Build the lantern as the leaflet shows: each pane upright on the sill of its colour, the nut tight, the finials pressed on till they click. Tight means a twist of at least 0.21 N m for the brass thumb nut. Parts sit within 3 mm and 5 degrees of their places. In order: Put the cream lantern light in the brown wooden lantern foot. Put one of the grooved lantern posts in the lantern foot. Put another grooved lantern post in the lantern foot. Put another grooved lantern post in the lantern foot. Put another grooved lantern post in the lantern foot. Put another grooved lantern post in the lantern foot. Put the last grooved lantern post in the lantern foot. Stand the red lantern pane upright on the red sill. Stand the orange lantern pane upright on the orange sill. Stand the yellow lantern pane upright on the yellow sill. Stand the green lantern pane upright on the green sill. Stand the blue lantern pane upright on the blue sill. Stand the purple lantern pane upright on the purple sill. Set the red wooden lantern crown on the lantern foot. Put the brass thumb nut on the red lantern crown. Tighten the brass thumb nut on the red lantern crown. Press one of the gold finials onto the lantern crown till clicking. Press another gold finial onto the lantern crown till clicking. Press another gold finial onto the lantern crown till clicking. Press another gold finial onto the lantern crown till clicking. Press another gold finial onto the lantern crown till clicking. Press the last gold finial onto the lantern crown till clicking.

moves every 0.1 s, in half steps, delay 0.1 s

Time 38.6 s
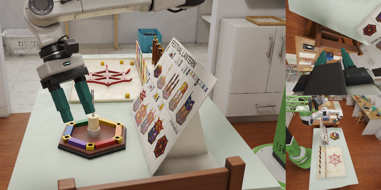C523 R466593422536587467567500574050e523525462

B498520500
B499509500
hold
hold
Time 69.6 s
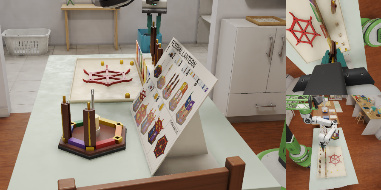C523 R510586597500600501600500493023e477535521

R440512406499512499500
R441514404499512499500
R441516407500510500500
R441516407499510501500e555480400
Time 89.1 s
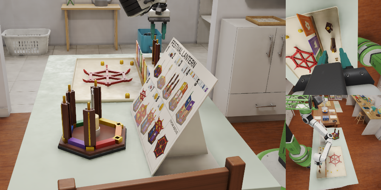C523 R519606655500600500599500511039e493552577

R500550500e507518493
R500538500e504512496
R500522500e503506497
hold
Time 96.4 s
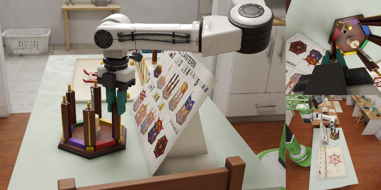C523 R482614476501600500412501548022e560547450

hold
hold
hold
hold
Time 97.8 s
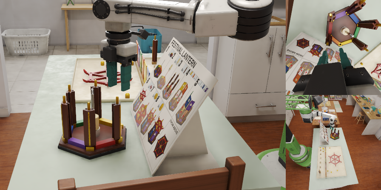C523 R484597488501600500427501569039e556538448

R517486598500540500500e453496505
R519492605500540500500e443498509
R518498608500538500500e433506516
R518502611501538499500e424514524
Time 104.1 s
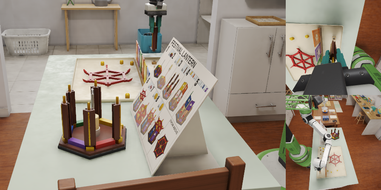C523 R515600672499600501593500536022e496538592

R488450470500460500500e474478475
R487456466500460500500
R485464460499462499500
R483468455499462499500
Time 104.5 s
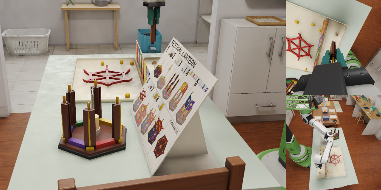C523 R512589664500600501577500564022e489533584

R481474450499462499500
R478480444500462500500
R476486438500462500500e472504444
R474492434499462499500e473506435
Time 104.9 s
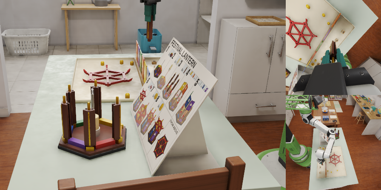C523 R508584654500600501558499581022e485534577

R473498430499462499500e477512434
R472502425499462499500e482520427
R470506424500462500500e485520424
R470506424500462500500e486514420
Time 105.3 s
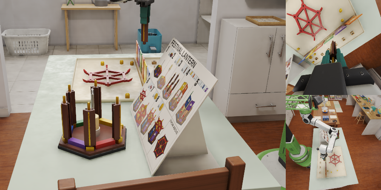C523 R501584637500600501529499596022e479538557

R472508422499462499500e483496417
R472508420499462499500e486490417
R475506420500462500500e493500416
R476506421500462500500
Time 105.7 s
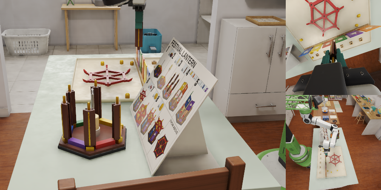C523 R496586622500600501504499600022e476537544

R476508421499462499500
R478508420499460499500e506498418
R478506420499460501500e503478415
R478506420499462501500e512486416
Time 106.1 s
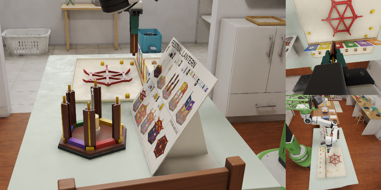C523 R490588602499600501472499596022e477538521

R480508420499462499500e522504417
R482508419499462499500e529512416
R485506419500462500500e534514416
R486506420500462500500e539512418
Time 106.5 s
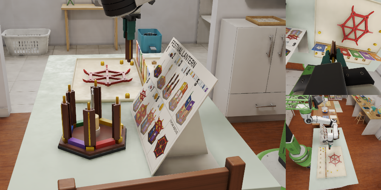C523 R487589587500600501449499586022e481539507

R488506419500462500500e543510422
R489506417499462499500e545508423
R489508417499462499500e551508426
R490508419500462500500e557508426
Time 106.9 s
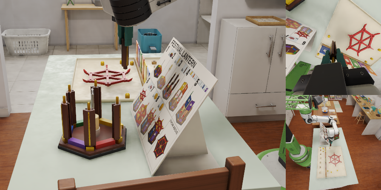C523 R484591567500600501424500565022e494542486

R492506418500462500500e561506430
R496506416499462499500e562506434
R496506416499462499500e566506439
R498508415499460501500e570506440
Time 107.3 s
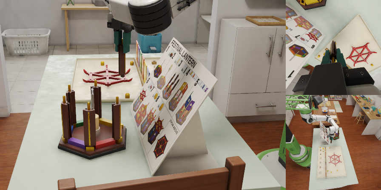C523 R482593552500600501410500544022e504543474

R499506416499460501500e572502445
R502506417500462500500e574502451
R501506415500462500500e575502458
R499508416500462500500e575506463
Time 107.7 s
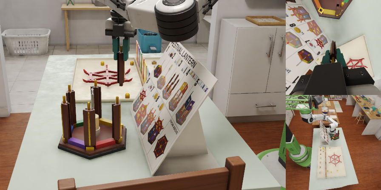C523 R482594534500600501401500517022e519544462

R500510418499462499500e571502467
R502510419499462499500e568502473
R502512422500462500500e565502478
R500514426500462500500
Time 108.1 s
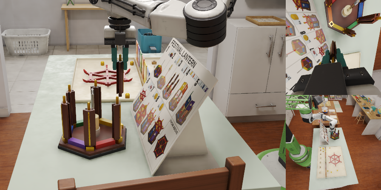C523 R482596516500600500401500488022e535545455

R500518429500462500500
R500522432499462501500
R501528442497462500500
R500534459499466499500
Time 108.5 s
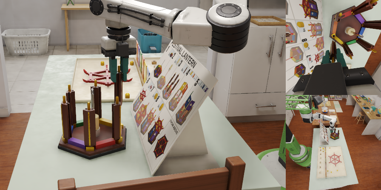C523 R482602500500600500410500457022e550548452

R499538479500480500500e520516504
R500536492
R501522499499498501500
hold
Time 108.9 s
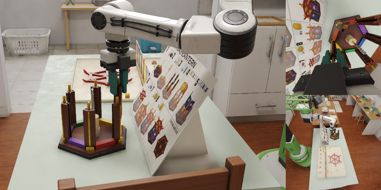C523 R482609497500600500414500449022e552551453

R501498501500500500500
R500498500
R500500500
R500506500
R499512499501498499500
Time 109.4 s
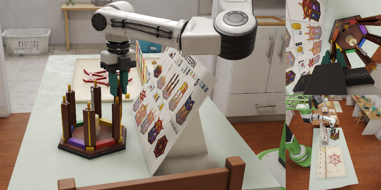C523 R482609497500600500414500449022e553552453

R499514499
R500514500
R501516501
R500518500
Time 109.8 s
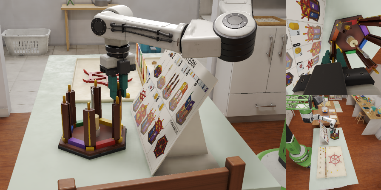C523 R482612497501600500415501448022e553553454

R500512500
hold
hold
R500502500500500500517
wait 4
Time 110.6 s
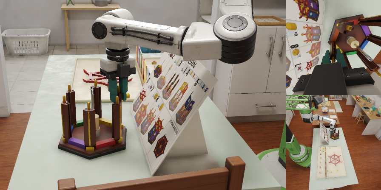C523 R482614497500600500415501448022e553554455

hold
hold
hold
hold
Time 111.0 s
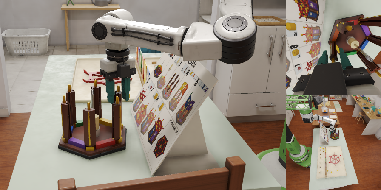C523 R482615497500600500415501448039e553554455

hold
R501482501
R501466501500502500483e492480491
R500458506500508500500
R498462510500516500500
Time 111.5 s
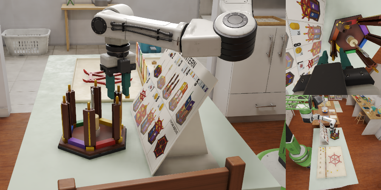C523 R482610497500600500414500449039e553552454

R498472521500526500500
R496484531500534500500
R496494539500538500500
R496496542500538500500
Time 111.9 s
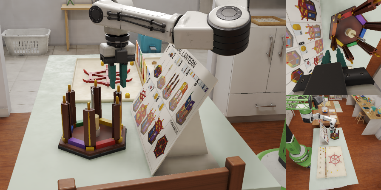C523 R481605502500600500405500468022e549549453

R495498545500540500500e462488506
R495498545500540500500e459486505
R495500545500538500500e460490507
R494500546501538499500
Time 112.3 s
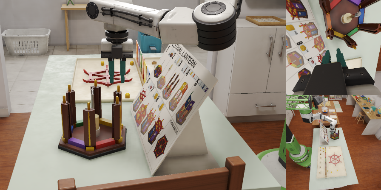C523 R480605513500600500400500500022e538546454

R494500546501538499500
R494502546500538500500
R495502548501540501500
R495502548501540501500
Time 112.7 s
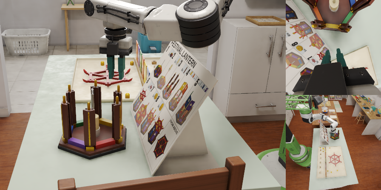C523 R479605522501600500403501525022e532546457

R495502548500538500500
R495502548500538500500e454490521
R498502548500538500500e454488521
R500502547500538500500
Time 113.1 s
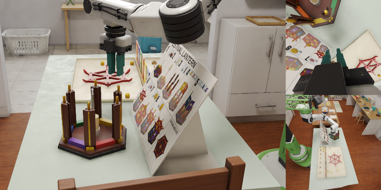C523 R478605532501600500415500552022e522545461

R500502547500540500500
R501502548501540501500
R504502548501538501500
R505502547500538500500
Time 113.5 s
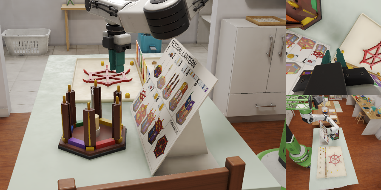C523 R478606542500600500434500575022e514544466

R507502546500538500500
R507502546501538499500e462492530
R507502546500540500500e462490530
R510502546500540500500e465494533
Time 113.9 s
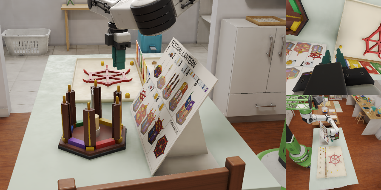C523 R480607552501600500458500591022e506543472

R510502546500538500500e468496533
R510502546500538500500e466496537
R511502544500538500500e467496536
R514502544500538500500e469496537
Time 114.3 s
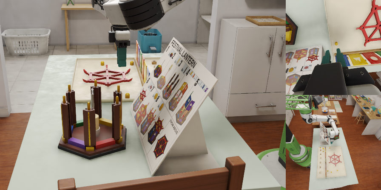C523 R482607562501600500486500599022e498542480

R512502546500538500500e470498538
R512504546500540500500e470496541
R514504544501540501500e473494539
R517502545501538501500
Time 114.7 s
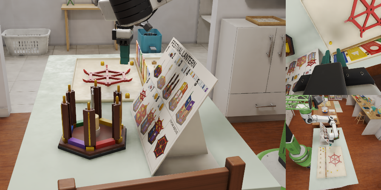C523 R484608571500600500515500599022e491541489

R517502545501538499500
R515502546500538500500
R515502546500538500500
R517502545500540500500
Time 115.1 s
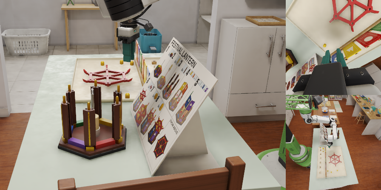C523 R488609582500600500546500589022e485540500

R517502542500540500500
R518502543500538500500e478490547
R518502546500538500500
R518502546500538500500
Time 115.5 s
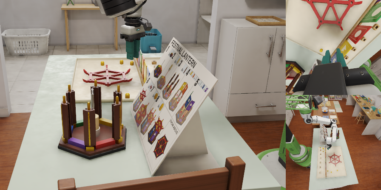C523 R491609590500600500567500574022e481539508

R518502543500538500500
R520502542500540500500
R519502545501540499500
R519502545501538499500
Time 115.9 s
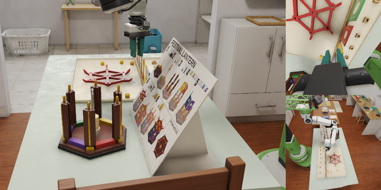C523 R496610601501600500587500549022e478539522

R520502542501536501500e490488551
R520502539501536501500e491488549
R517502533500530500500
R512500527500524500500
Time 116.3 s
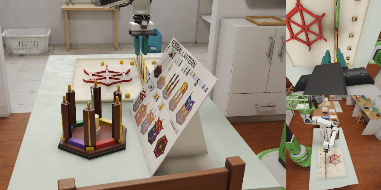C523 R500611609500600500596500527022e476537530

R512500525500520500500
R510500523500518500500
R507500513500512500500
hold
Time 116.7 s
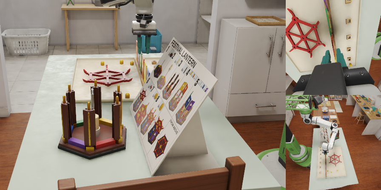C523 R502611614500600500599500513022e476537537

R500500500
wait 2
R500508500
R499520501
R500532503
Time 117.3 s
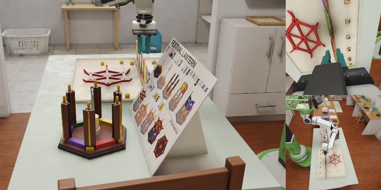C523 R502612614500600500599500512022e476537537

R501538501
R500536500
R500526500
R500514500
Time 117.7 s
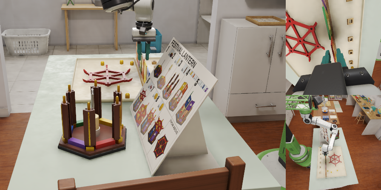C523 R502619614500600499599500512022e477542538

R500504500
hold
R500498500501500501478
hold
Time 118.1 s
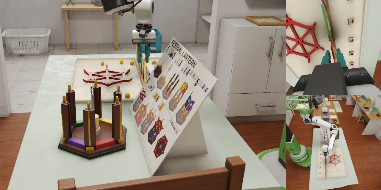C523 R502621614500600500599500512022e478543538

hold
hold
hold
hold
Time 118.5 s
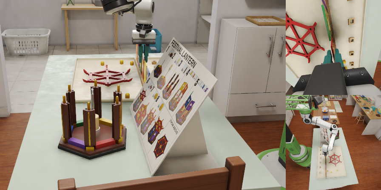C523 R502621614499600500599500512004e478543537

hold
hold
R500484500e496486501
R500464500e492476500
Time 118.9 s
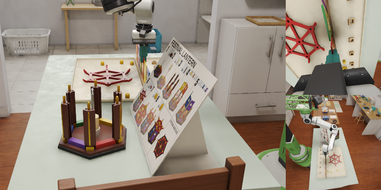C523 R502621614500600500599500512003e478543537

R500442500500492500500e490470498
R500428500500484500500e489466494
R500410500499476499500e489460497
R501396499499468499500e487454495
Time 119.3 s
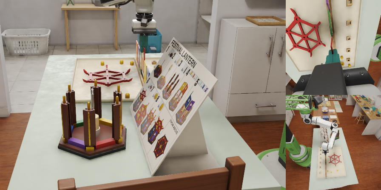C523 R502607614500600500598500520003e476537537

R500394492500464500500e489452491
R497404479500464500500e492458480
R490426454500464500500e496468452
R486450429499462499500e500474421
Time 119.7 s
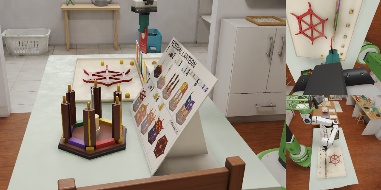C523 R501584609500600500588500547003e473525531

R482474407499464499500
R480488396500466500500
R482494392500466500500
R480494390499464499500e542496380
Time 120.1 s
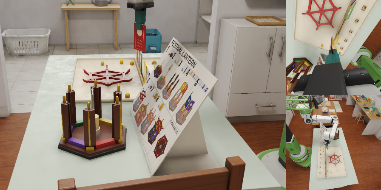C523 R497581591500600501575500567003e476524514

R479494392499466499500e550490383
R479494392499466499500e560492385
R480494393500466500500e571496388
R480494393499466501500e578492393
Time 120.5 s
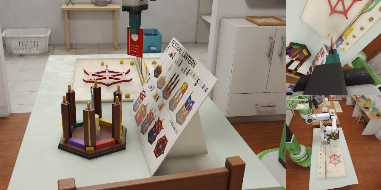C523 R493580567500600501555499584003e487523488

R480494393499466501500e584492403
R480494393499466499500e590494412
R479494392499466499500e594490419
R477494393500466500500e598502429
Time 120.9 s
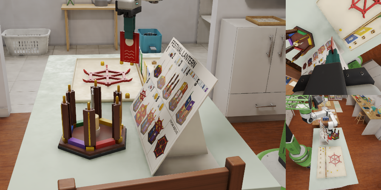C523 R487578541500600500529500596003e510521462

R480494393500466500500e599508439
R480494393500464500500
R479494392497464500500
R479494392497466500500e579512471
